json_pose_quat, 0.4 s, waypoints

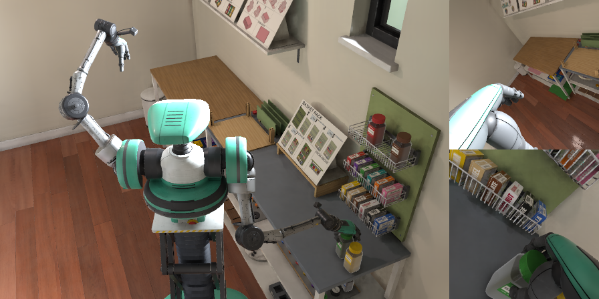R 1 -675 104, 4 -13 -99, 29 -95 14, 51, tips 15 14 124, 21 80 126, 4 80 125, -13 80 121, -28 89 109. L 393 268 793, 0 0 -100, -100 0 0, 96, tips 15 12 123, 21 -106 124, 4 -106 125, -13 -107 122, -28 -104 102. Base. Camera -1250 -210 1543, 80 3 -60, 1 -100 -4
{"right": {"position": [0.001, -0.675, 0.104], "rotation": [0.069, 0.986, 0.149, 0.009], "gripper": 0.051, "thumb": [0.015, 0.014, 0.124], "index": [0.021, 0.080, 0.126], "middle": [0.004, 0.080, 0.125], "ring": [-0.013, 0.080, 0.121], "little": [-0.028, 0.089, 0.109]}, "left": {"position": [0.393, 0.268, 0.793], "rotation": [0.000, 0.708, -0.707, 0.000], "gripper": 0.096, "thumb": [0.015, 0.012, 0.123], "index": [0.021, -0.106, 0.124], "middle": [0.004, -0.106, 0.125], "ring": [-0.013, -0.107, 0.122], "little": [-0.028, -0.104, 0.102]}, "base": [0.000, 0.000, 0.000]}

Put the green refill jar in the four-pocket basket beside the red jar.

{"right": {"position": [0.003, -0.675, 0.114], "rotation": [0.066, 0.986, 0.154, 0.006], "gripper": 0.036, "thumb": [0.017, 0.042, 0.118], "index": [0.020, 0.063, 0.123], "middle": [0.004, 0.069, 0.123], "ring": [-0.012, 0.075, 0.121], "little": [-0.028, 0.088, 0.110]}, "left": {"position": [0.393, 0.267, 0.793]}}
